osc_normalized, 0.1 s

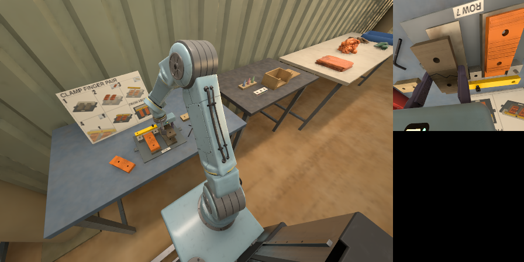R 513 32 79, -1 0 -100, 0 100 0, 49. Base. Camera 5 142 635, 55 -36 -76, -55 -84 0

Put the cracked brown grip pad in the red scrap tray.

[0.059, -0.128, 0.004, -0.002, -0.002, 0.011, -0.10, 0.000, 0.000, 0.000]
